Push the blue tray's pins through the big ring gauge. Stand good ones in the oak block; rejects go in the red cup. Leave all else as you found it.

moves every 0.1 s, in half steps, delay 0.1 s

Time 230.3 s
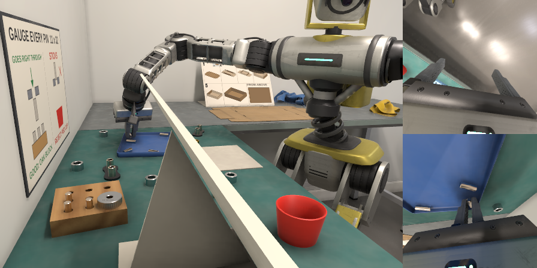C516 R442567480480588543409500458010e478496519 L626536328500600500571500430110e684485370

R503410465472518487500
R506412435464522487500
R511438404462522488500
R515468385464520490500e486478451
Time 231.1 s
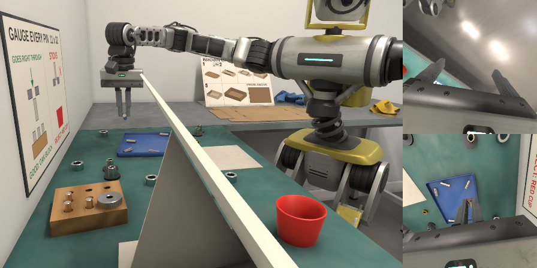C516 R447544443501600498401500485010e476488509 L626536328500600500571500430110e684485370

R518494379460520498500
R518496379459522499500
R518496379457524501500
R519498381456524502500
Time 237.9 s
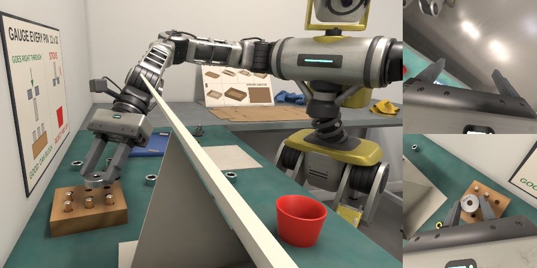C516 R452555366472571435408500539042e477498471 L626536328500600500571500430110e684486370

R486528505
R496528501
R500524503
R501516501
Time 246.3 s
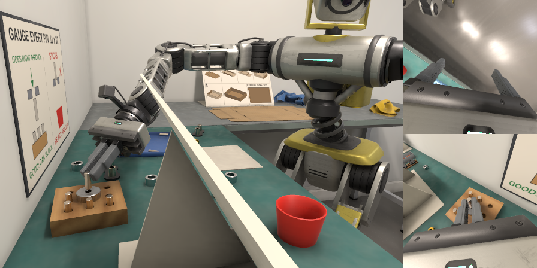C516 R450555368466550420408500539010e475505480 L626536328500600500571500430110e684485370

hold
R497500500
R497504500
R500508500
R500510500
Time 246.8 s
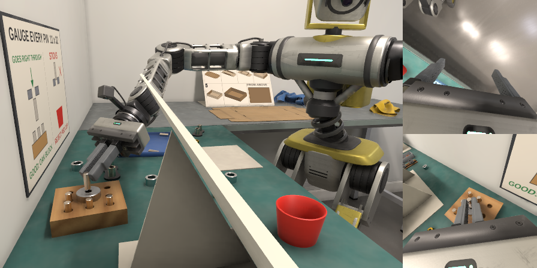C516 R449556368466550420408500539010e475506480 L626536328500600500571500430110e684485370

R500510500
R500510500
R500514500
R499516499
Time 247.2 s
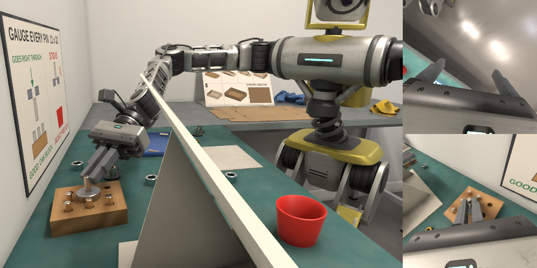C516 R449558368466550420408500539010e475507480 L626536328500600500571500430110e684485371

R500510500
hold
hold
hold
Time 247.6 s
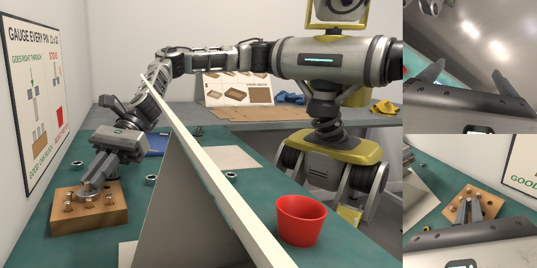C516 R449559368466550420408500539010e475508480 L626536328500600500571500430110e684485370

R501500499
R501500499500500500540
R503500500500500500540
R503500500500500500534
R500500500
R500500500501500499500
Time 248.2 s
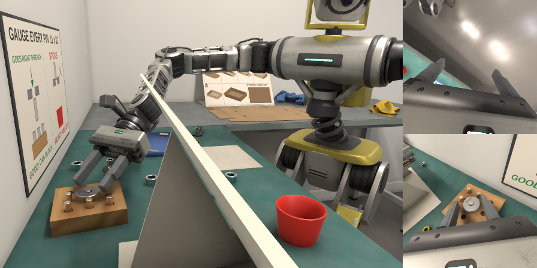C516 R450559368466550420408500539052e475509480 L626536328500600500571500430110e684485370

R499504499506500497500
R500508497512500495500
R499514496522500491500
R497514497529500487500
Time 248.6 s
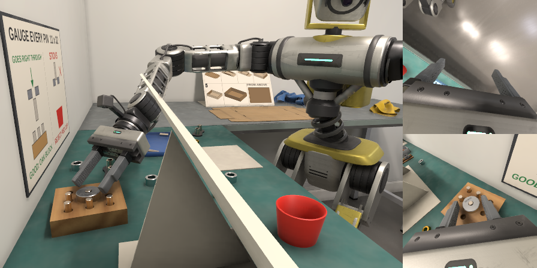C516 R450561368468556424408500539052e476503475 L626536328500600500571500430110e684485370

R494510497526500490500e515454454
R499508499520500493500e510486472
R501508501513500494500e505498485
R501502499
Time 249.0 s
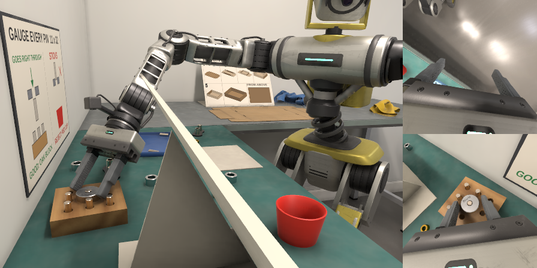C516 R449563367471569434408500539052e478497469 L626536328500600500571500430110e684485370

hold
R500502500500500500460
R500500500500500500460
R500500500500500500460
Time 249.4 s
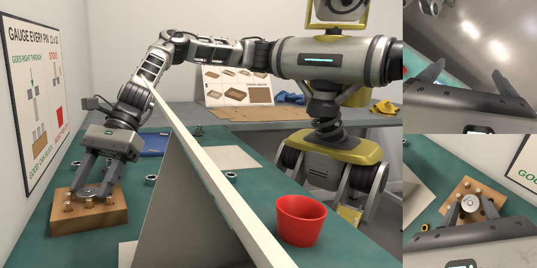C516 R449563367472571435408500539050e478497468 L626536328500600500571500430110e684485370

R500500500500500500490
R500500500500500500490
R500500500500500500490
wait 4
R500486500
R500472500
R500464500
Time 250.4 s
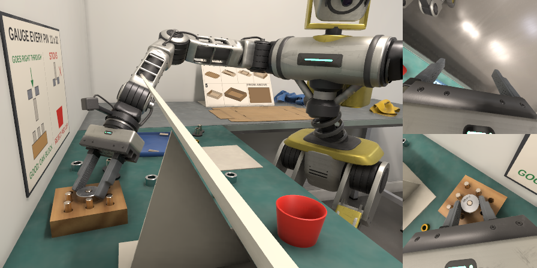C516 R449563367473571435408500539042e478496468 L626536328500600500571500430110e684485370

R501466501
R496472501
R491480502
R477490510
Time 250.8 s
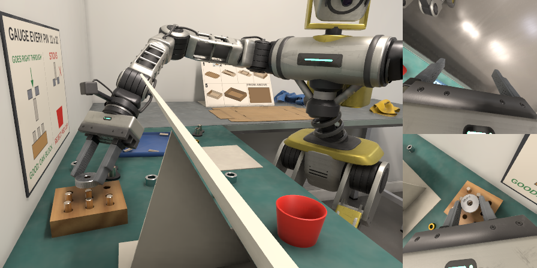C516 R449555367473571435408500539042e478493470 L626536328500600500571500430110e684485370

R461496516
R455508519
R459516518
R471522513
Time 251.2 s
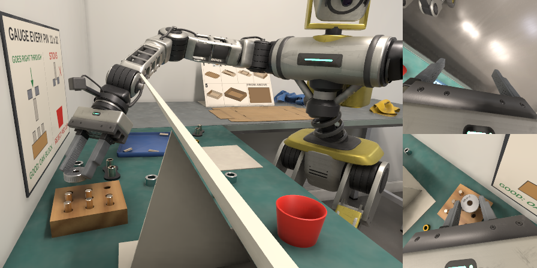C516 R441556371473571435408500539042e477496472 L626536328500600500571500430110e684485370

R487526506
R496528501
R500524500
R500516500
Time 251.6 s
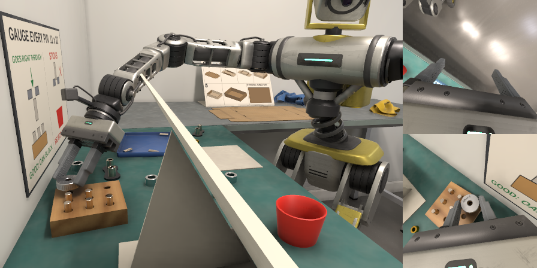C516 R438561372473571435408500539042e477499472 L626536328500600500571500430110e684485371

R500508500
R500502500
hold
hold
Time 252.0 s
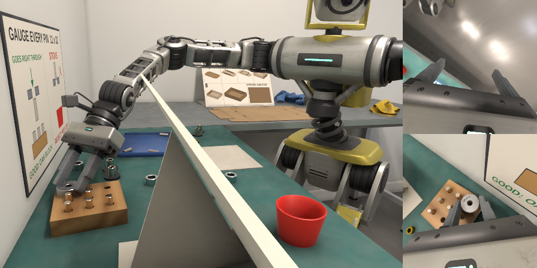C516 R438563372473571435408500539042e477501472 L626536328500600500571500430110e684485370

hold
R500500500500500500514
R500500500500500500510
hold
hold
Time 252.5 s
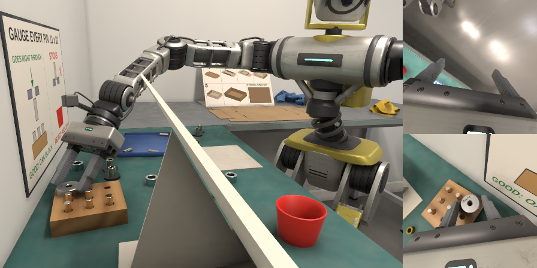C516 R438563372473571435408500539052e477501472 L626536328500600500571500430110e684485370

R500494500501500499500
R501482501506502497500
R500462506516502494500
R502442514526502490500
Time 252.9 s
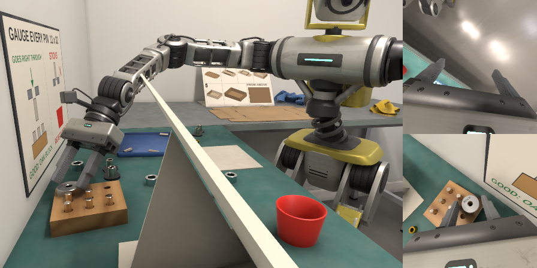C516 R438559373474575440408500540052e477498471 L626536328500600500571500430110e684485370

R508440544535502485466
R514458587542504481500
R514476620545504478500
R514486630545504478500e495462542
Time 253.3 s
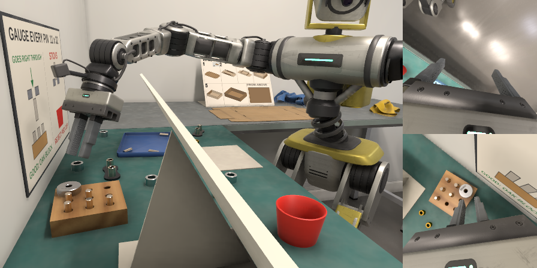C516 R440549389483592464409500542018e477489474 L626536328500600500571500430110e684485370

R516494631547504477500
R517498630551504476500
R516506631554504473500
R514512630554506473500
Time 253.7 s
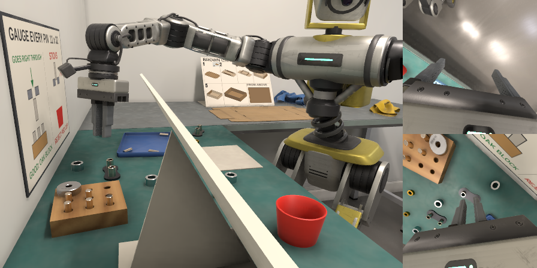C516 R443548413497600494410500544018e477485480 L626536328500600500571500430110e684485370

R513518628555506472500
R515522627557504470500
R513532607549504474500
R507552574535504482500
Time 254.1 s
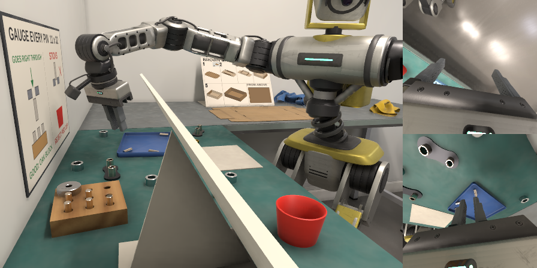C516 R447553442520592535412500548018e476488480 L626536328500600500571500430110e684485371

R503560543522502488500
R502548517
R501528504
hold
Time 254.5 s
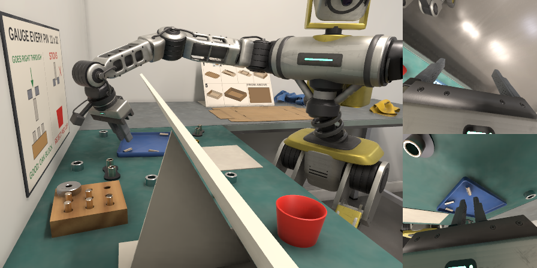C516 R447562447525587544413501548018e476494478 L626536328500600500571500430110e684485371

hold
hold
R499508501500500500497
R499516501
R499528499500498500500
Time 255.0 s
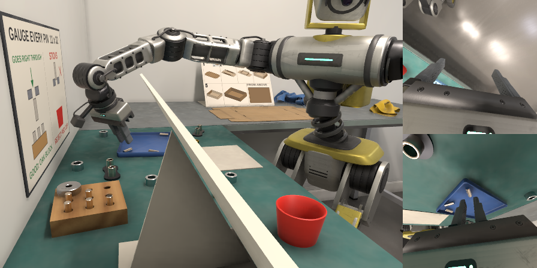C516 R447564447525587544413500548015e475495478 L626536328500600500571500430110e684485371

R499532499
R500528500
R500518500
R500510500
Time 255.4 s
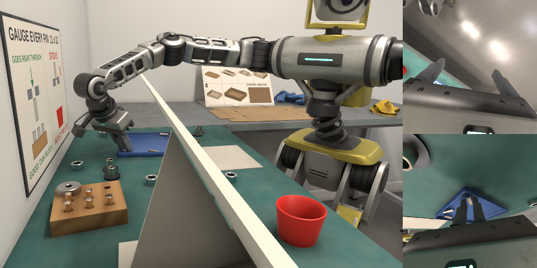C516 R447570447524587544412500548015e476498476 L626536328500600500571500430110e684485371

R500504500
hold
R500502500500500500486
hold
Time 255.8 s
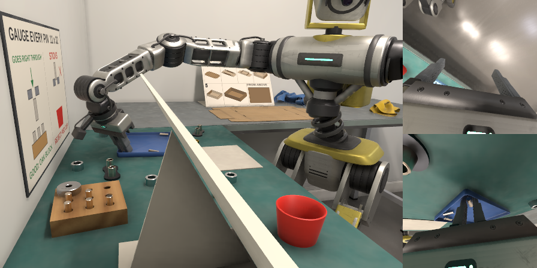C516 R447570447524587544412500548013e476499476 L626536328500600500571500430110e684485371

R500500500
hold
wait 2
R500490500497500503500e498486507
R500474500494500505500e496472517
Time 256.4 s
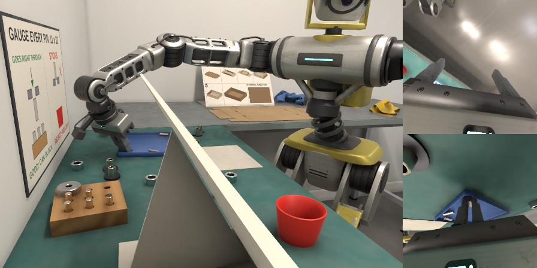C516 R447570447524587543412500548010e476498477 L626536328500600500571500430110e684485371

R499448499490498507500
R499426493481498509500
R496410469468498515500
R493408442459498521500
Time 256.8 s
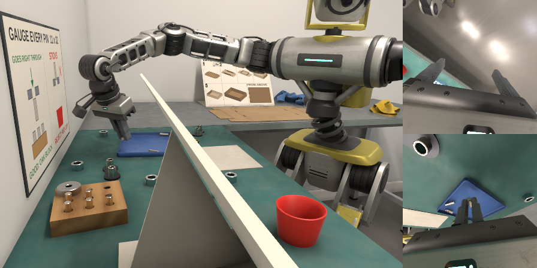C516 R447558446518592534412500547010e475490484 L626536328500600500571500430110e684485370

R491432409453498523500
R487464390452496524500
R485482382451496526500
R485488379446496527500e500496497
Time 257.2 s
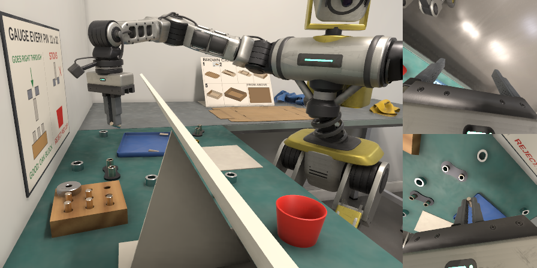C516 R444545422498600496410500544010e476483490 L626536328500600500571500430110e684485370

R485492379443498527500
R485496382442496528500
R486500383438496529500
R486502386435496529500
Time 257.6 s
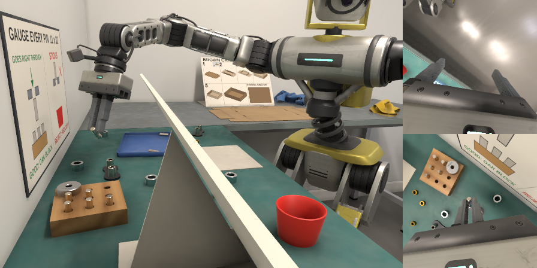C516 R441544397478587455409499542010e475486489 L626536328500600500571500430110e684485370

R487506393439496528500
R488510403445496525500
R493526423455496519500
R498552448468496513500
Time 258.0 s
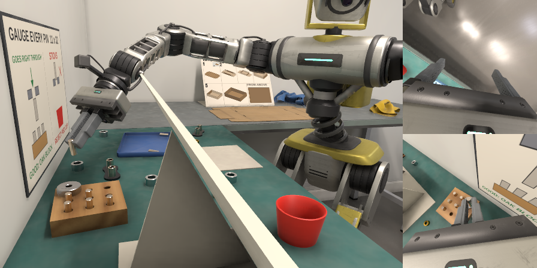C516 R439545378468560427408499540010e475491486 L626536328500600500571500430110e684485371

R500560473483498508500
R499550490493500504500
R497530500
hold
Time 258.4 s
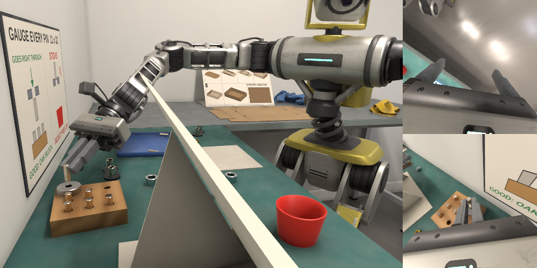C516 R438555373466550420408500539010e474505483 L626536328500600500571500430110e684485371

hold
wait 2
R500502500
R500502500
R500502500
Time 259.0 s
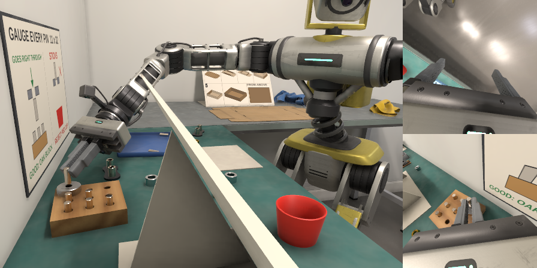C516 R438556373466550421408500539010e474505483 L626536328500600500571500430110e684485371

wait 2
R500502500
R501506499
R501508499
R500508500
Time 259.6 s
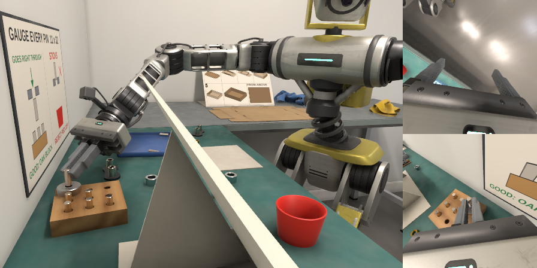C516 R439557373466550421408500539010e474506483 L626536328500600500571500430110e684485370

R500506500
R500510500
R500512500
R500500500500500500500
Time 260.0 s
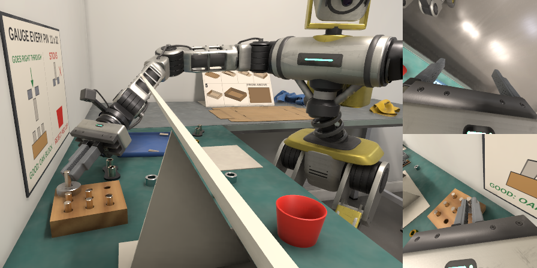C516 R438557373466549420408499539010e474507483 L626536329500600500571500430110e684485370

R500494497500500500500
hold
hold
R500500500
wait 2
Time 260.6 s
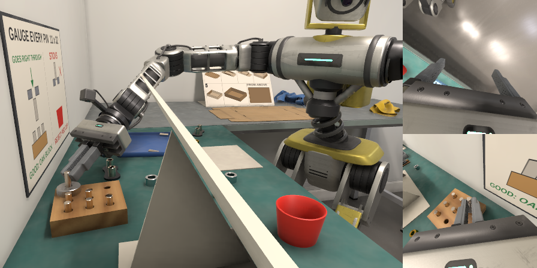C516 R439558373466550420408500539010e474507483 L626536328500600500571500430110e684485370

R500502500
R500506500
R500508500
R500508500
R500506500
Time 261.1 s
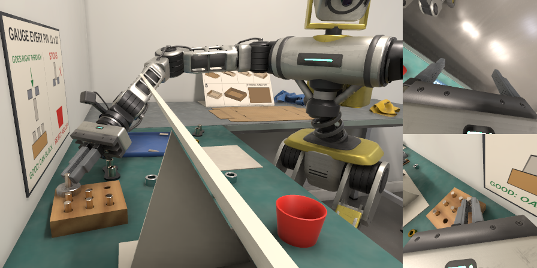C516 R439559373466550420408500539010e475508483 L626536328500600500571500430110e684485370

hold
hold
hold
R500500500500500500540
R500500500500500500540
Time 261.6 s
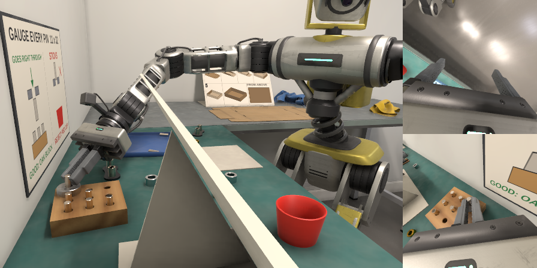C516 R439559373466550420408500539011e475508483 L626536328500600500571500430110e684485370

R500500500500500500540
R500500500500500500510
hold
R501504499504500496500
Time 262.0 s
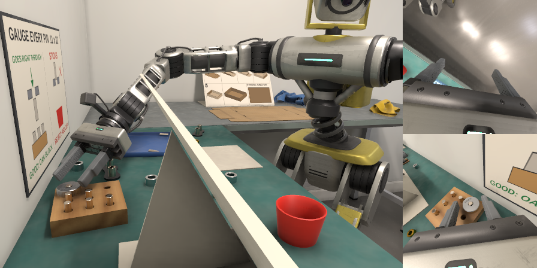C516 R439559373466550420408500539052e475508483 L626536328500600500571500430110e684485370

R501506499510500493500
R499508499517500492500
R496512498525500491500e509460459 Le499500499
R497512497526500490500
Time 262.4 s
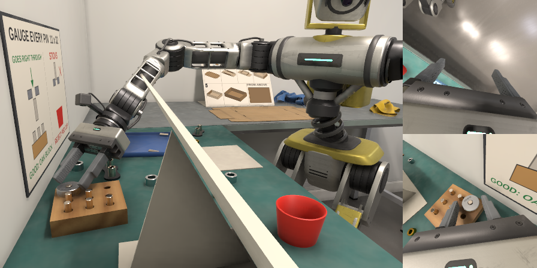C516 R438561373468559426408500539052e475502478 L626536328500600500571500430110e684485370

R500512497522500491500
R500508497515498492500
R500506500509498495500
hold
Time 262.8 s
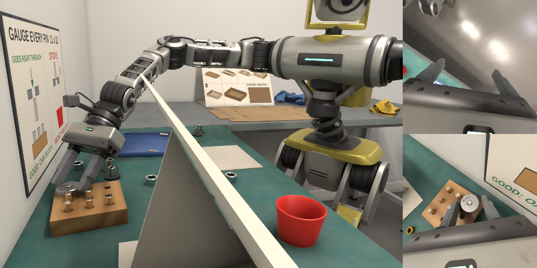C516 R438563372473571435408500539052e477501472 L626536328500600500571500430110e684485370

hold
R500498500500502500460
R500500500500502500460
R501500499500500500460
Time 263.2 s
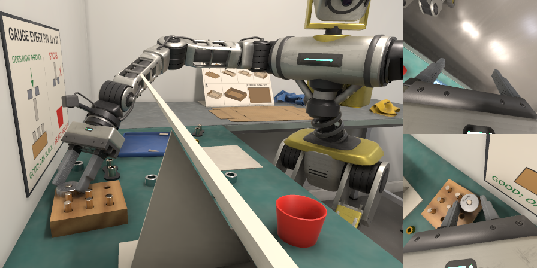C516 R438563372473571435408500539042e477500472 L626536328500600500571500430110e684485370

R500500500500500500490
R500500500500500500490
R500500500500500500490
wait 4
R500486500
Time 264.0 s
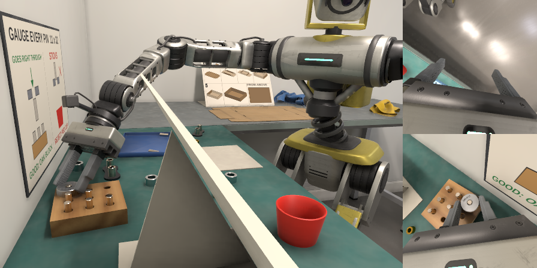C516 R438563372473571435408500539042e477500472 L626536328500600500571500430110e684485370

R500472500
R500464500
R501468501
R503472500
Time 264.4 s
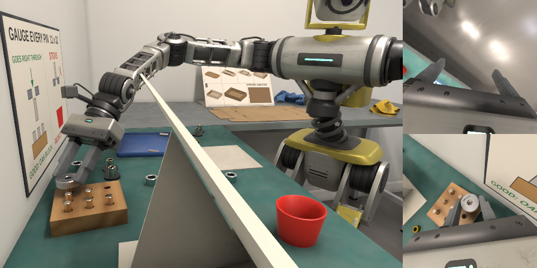C516 R438557372473571435408500539042e477497473 L626536328500600500571500430110e684485370

R507480502
R517488507
R526496511e499474514
R532508514
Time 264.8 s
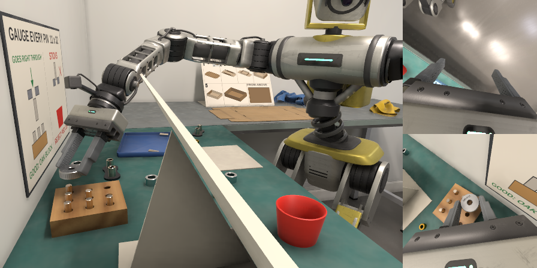C516 R442554373472571435408500539042e476494475 L626536328500600500571500430110e684485370

R530514513
R521524508
R510528505
R506528503
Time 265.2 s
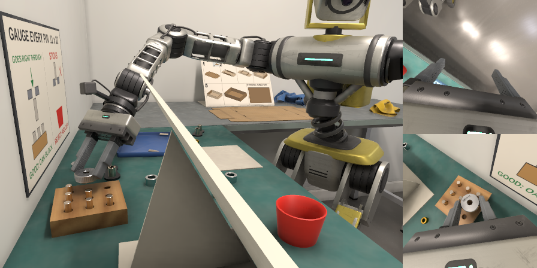C516 R446559375473571435408500539042e476493476 L626536328500600500571500430110e684485370

R501524501
R500516500
R500510500
hold
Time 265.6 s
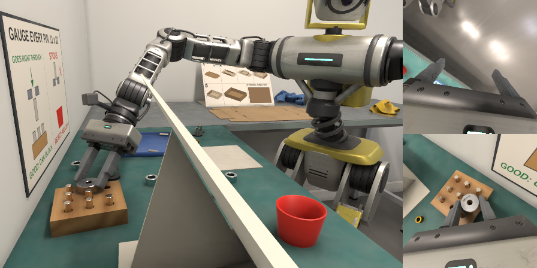C516 R446563376473571435408500539042e476495476 L626536328500600500571500430110e684485370

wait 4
R500496500
hold
hold
hold
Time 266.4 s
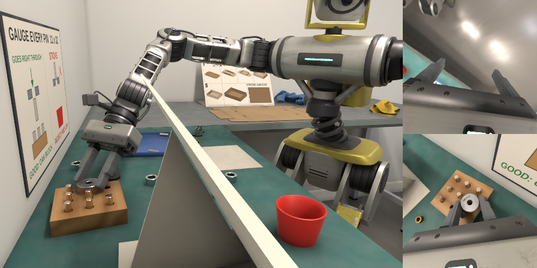C516 R446563376473571435408500539042e476495476 L626536328500600500571500430110e684485370

R499500499
R497500497500500500515
R499500499500500500510
hold
hold
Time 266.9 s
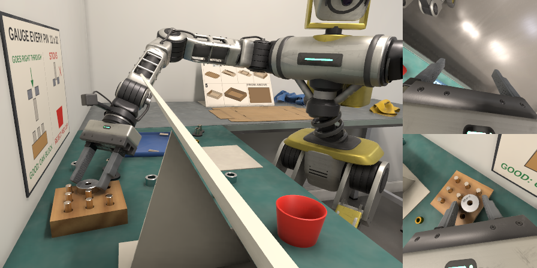C516 R446563375473571435408500539054e476495475 L626536328500600500571500430110e684485370

R500498500
R500490500504498499500
R500476500510498496500
R501454507519496494500
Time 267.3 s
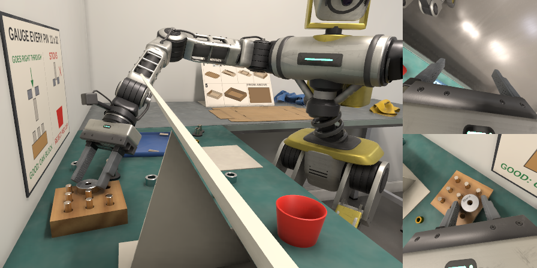C516 R446562375473572436408500539052e476495475 L626536328500600500571500430110e684485370

R507440520527492489466
R524448554533490486500
R539468591540488485500
R544482611542488487500e499462550
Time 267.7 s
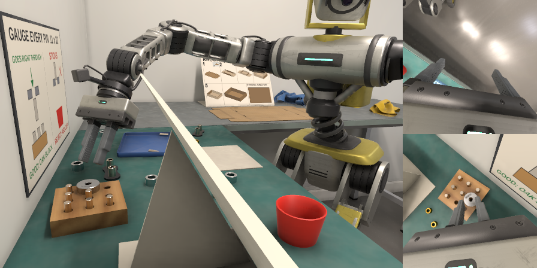C516 R448551381482584449406500534018e477489477 L626536328500600500571500430110e684485370

R545488616542488487500e502464550
R546494617545490487500
R546498617546490488500
R545502616549488488500
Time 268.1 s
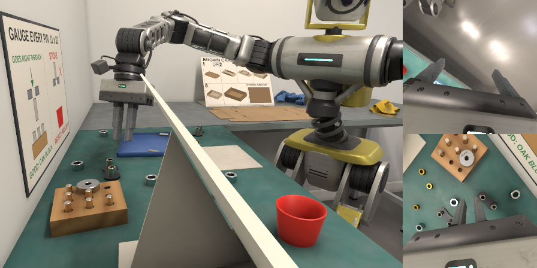C516 R458548405493597476403500526018e477481487 L626536328500600500571500430110e684485370

R543506617550488487500
R544512614552488489500
R544516614554488491500
R544520614556486493500e497508503
